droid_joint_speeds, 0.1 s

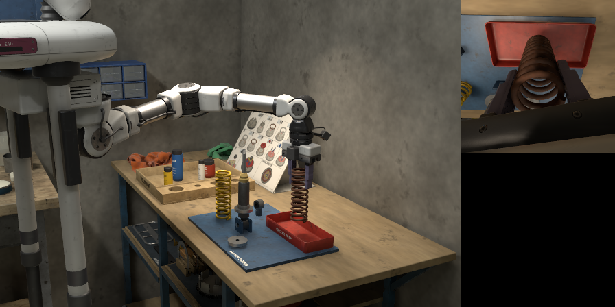R joints -13 99 93 80 81 88 -68, 770 -275 179, 1 0 -100, 1 -100 0, 52. Torso joints 687. Camera -361 -1325 675, 61 75 -26, 77 -64 0

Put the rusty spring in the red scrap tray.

[-0.01, -0.14, 0.12, 0.06, 0.12, -0.15, -0.04, 0.62, 0.000]
